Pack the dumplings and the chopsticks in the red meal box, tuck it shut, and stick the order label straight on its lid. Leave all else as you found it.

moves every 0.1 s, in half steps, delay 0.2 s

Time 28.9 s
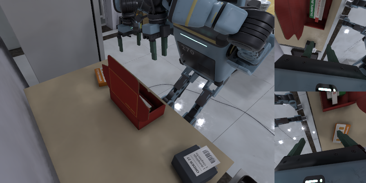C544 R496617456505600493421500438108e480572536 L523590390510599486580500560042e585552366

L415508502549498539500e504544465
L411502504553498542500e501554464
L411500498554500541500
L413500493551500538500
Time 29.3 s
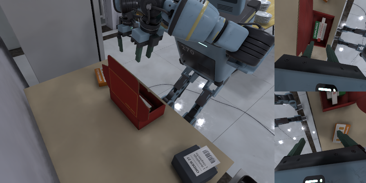C544 R496617456505600493421500438108e480572536 L505591391482596522579500561042e585562359

L423500487542500533500
L439500487535500528500
L457500489525500519500
L474502492514500511500
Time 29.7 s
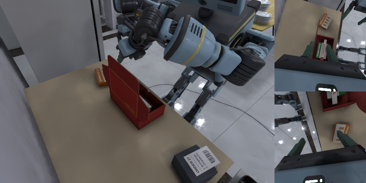C544 R496617456505600493421500438108e480572536 L489591389461577551579500561042e582576355

L488500497507500506500
hold
hold
L498506505500500500497
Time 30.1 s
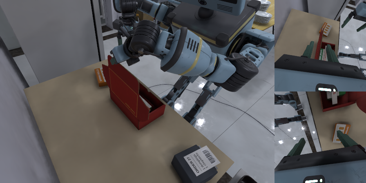C544 R496617456505600493421500438108e480572536 L485591387457570556579500561042e581579355

L497512508
L495524509e499504498
L494536507500500500497
L497548504
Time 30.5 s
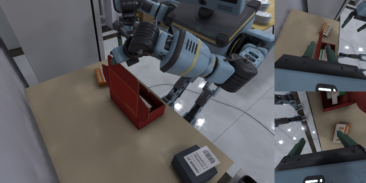C544 R496617456505600493421500438108e480571536 L485594389457570556579500561039e581580355

L501552502500500500497
L500542500
L501530502498500501497
L501516502497500504500
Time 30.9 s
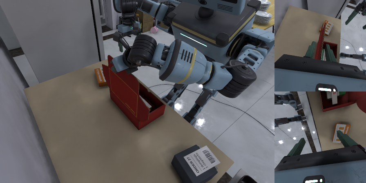C544 R496617456505600493421500438108e480571536 L484604389457570556579500561033e582585353

L503508501493500508497
L505504502482500522500e529494477
L509502505473500537497
L516504510466500545500
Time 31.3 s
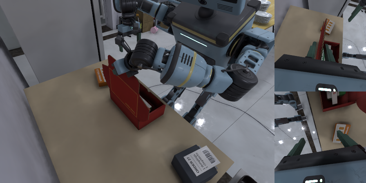C544 R496617456505600493421500438108e480571536 L485606390451571551579511561027e585586350

L522506514463500548497
L523510516465502547500e556490469
L523512516468502546497e549482477
L521512517471502542500
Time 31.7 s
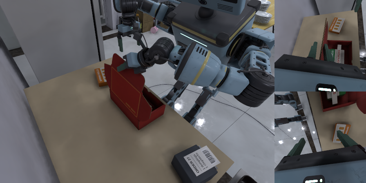C544 R496617456505600493421500438108e480572536 L489607393428561533568552552021e597584343

L518514516472502540497
L515518513472502540500e517570483
L512520512471502542497e508610489
L509522509468502544497e508636498
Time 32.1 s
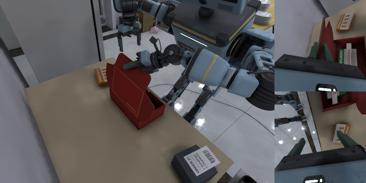C544 R496617456505600493421500438108e480572536 L494608396412542521547580536019e603588339

L503520507465502547497e510644511
L502522504466500549500
L499518503471500542497
L498512501482500524500
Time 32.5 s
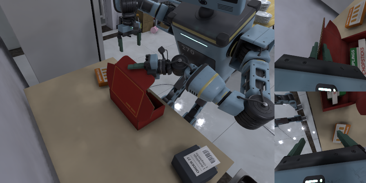C544 R496617456505600493421500438108e480572536 L496611398402515514516598512015e606615340

L497506499494500510497
hold
hold
L500500500500500500500
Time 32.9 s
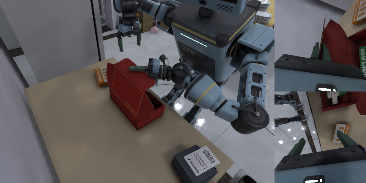C544 R496617456505600493421500438108e480571536 L496612398401505514505600504011e607622342

hold
hold
hold
hold
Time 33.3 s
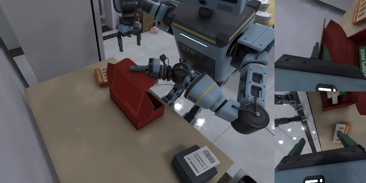C544 R496617456505600493421500438108e480571536 L496611398401505514505600504011e608622342

R500500500500500500460 L496508497498500501531
R500500500500500500460 L495512498499500503500
R500500500500500500460 L494518496497498504500
R500500500500500500460 L494522496496498506500
R500500500500500500468 L493526494494498507500
L488528493492498511500
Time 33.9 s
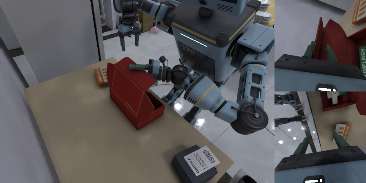C544 R496617456505600493421500438067e480571536 L496614398401503514503600502042e608625343

L481528487482498524500
L474528481475498536500
L473524480470500540500
L476520482473498537500
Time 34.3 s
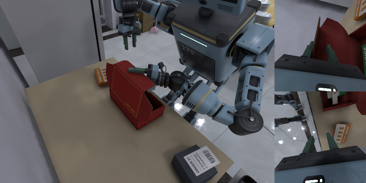C544 R496617456505600493421500438042e480571536 L493618396401490514489599492042e610638348

L489510490487498515500
L500494500504498494500
L503470501516498477500
L502456499524498467500
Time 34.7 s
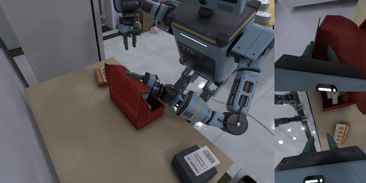C544 R496617456505600493421500438042e480571536 L490619394405474517470593478042e611648355

L498458496523498465500
L495472494519500471500
L501484493513500481500
L513494494
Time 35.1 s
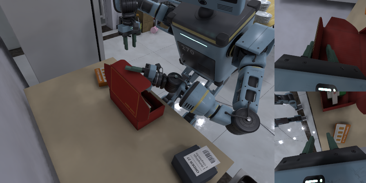C544 R496617456505600493421500438042e480571536 L491611394401493513492599494042e606625343

R500500500 L530498493e525492488
L545500488e542496485
L563502479e565496478
L578502468e586494477
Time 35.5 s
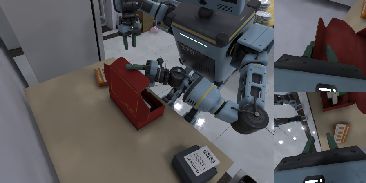C544 R496617456505600493421500438042e480571536 L495609393401498512498600498042e611622340

L578498454506504499500e600486477
L574494441514506498500e609476482
R496502500496500497500 L562490425526512494500
R488506499492500493500 L550480413536516492500
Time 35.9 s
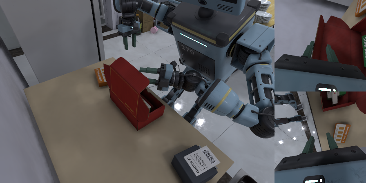C544 R496617456505600493421500438042e480571536 L511609385401498514498600501042e632619336

R479510499486500489500 L538478411541518489500
R472512498479500483500 L528476414545520488500
R465516496475500479500 L522480419545518483500
R458518491470500474500 L518488430541512479500e522426499
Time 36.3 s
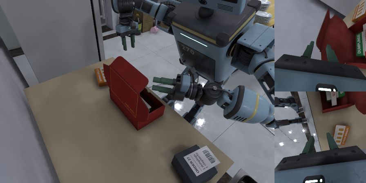C544 R493619455512598485422500438042e481576542 L522606367403499525507596528042e650606334

R454516486468500473500 L517498437536510474500e512448501
R447514481464500470500 L510512447534508469500
R440512471461500468500 L505522454534506460500
R433512461458502467500 L498534463532506452500
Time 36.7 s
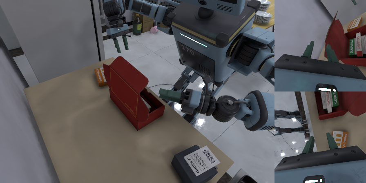C544 R484622453531588464422502438042e482586549 L526603352406505535525580554042e653592334

R428508445453502465500 L492542473532510445500
R429506434448502465500e479542450 L483548483533514443500
R437506428448502465500 L475550494535520444500e404472499
R449506429452504468500 L471546505535524448500e393492502
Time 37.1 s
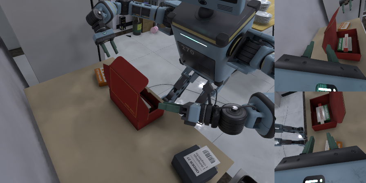C544 R469624443551560439422502437042e479595543 L525611345415528545553550568042e642580334

R464506437460504470500 L473540508530522455500e394504505
R477504451469502477500 L479530508521518466500e411510509
R487500468478502486500 L487518506514514478500e438510509
R494502483488502493500 L495512504509508487500e461504507
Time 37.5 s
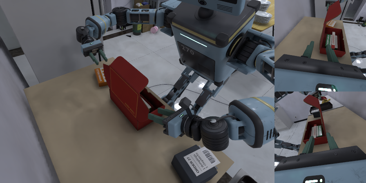C544 R459625428560523423421501439042e476606528 L519620345438541566576510565042e620580335

R498498492 Le484500503
L498500501
R502498499500500500500
L500500500
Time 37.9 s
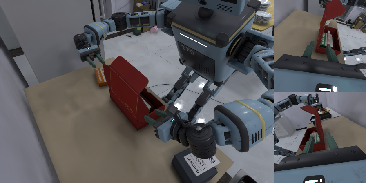C544 R457625425560514421421500439042e476609526 L518623346445542572579500561042e616580336

hold
hold
R501502502
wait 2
R507500497500500500497 L498502505500500500497
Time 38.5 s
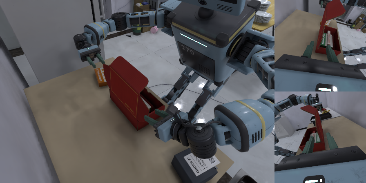C544 R458625425560514421421500439042e476609526 L518623346445542572579500561042e616580336

R513500494 L496506511
R522502485500500500497 L495504509500500500497
R530504475500502500500 L495504504
R534506464500502500497 L488510517500500500497
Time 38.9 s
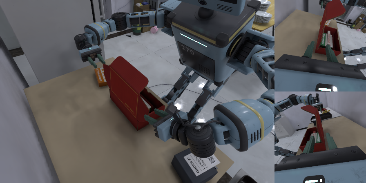C544 R459625424560514421421500439036e476609527 L517623347445542572579500561036e615581336

R533508458 L479520534
R534508455500500500497 L469524543500500500497
R530508460 L467526542
R521506470500500500497 L471522538500500500497
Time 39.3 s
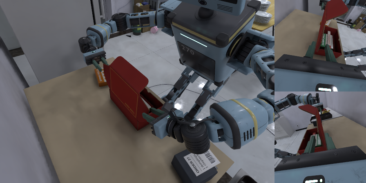C544 R467627416560514421420500440030e476611524 L514626352445542572579500561030e612582337

R513504481500504500500 L480516527
R504500489500512500497 L489508514500494500497
R495500494500524500500 L493502503500484500500
R493500494500536500497e507492552 L494500496500468500497
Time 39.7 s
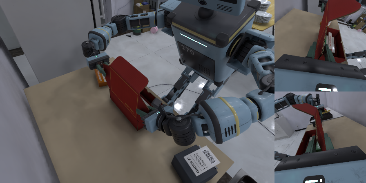C544 R471628410558514420419500442024e476612523 L508631359445542572579500561024e609583338

R494500496500546500500 L493500494498456501500
R498500501500552500497 L498500496498448501497
R504502503500554500500 L502500499500444500500
R505500502501554502497 L504500503500444500497
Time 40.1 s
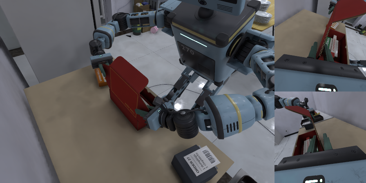C544 R470628409533514406406500467018e478610535 L506631359428543555560500580018e619580336

R504500500501552502500 L503498505498444501500
R506498499498550501497 L501498506498446501497
R506500499500546500500e496492491 L501500506500450500500
R504500500500534500496 L500500504500462500497
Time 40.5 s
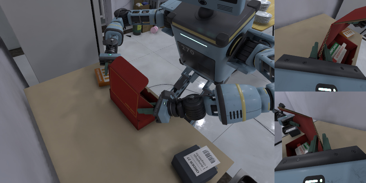C544 R471628410494514401400500506014e479607541 L508631360412542520522500597013e624575336

R504500498500522500500 L500500504498476501500
R499500498500512500500 L498500501500488500497
L500500500
L499500498500500500504
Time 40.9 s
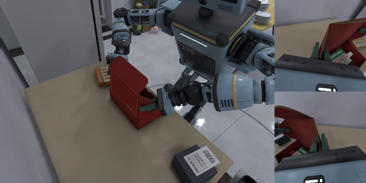C544 R473628410472514405404500528009e478607538 L508631361409542498498500600006e621574337

hold
hold
hold
hold
